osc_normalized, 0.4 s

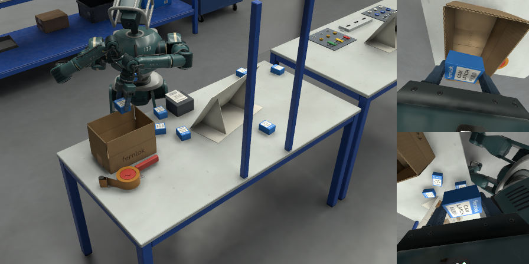R 299 -43 297, -15 28 -95, -88 -47 0, 72. L 517 -75 266, 15 -27 -95, 88 48 0, 71. Base. Camera 2354 83 1468, -79 9 -60, 11 99 -1

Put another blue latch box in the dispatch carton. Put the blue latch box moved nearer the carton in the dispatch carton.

[0.000, 0.000, 0.000, 0.000, 0.000, 0.000, -0.09, 0.000, 0.000, 0.000, 0.000, 0.000, 0.000, -0.08, 0.245, -0.321, 0.029]
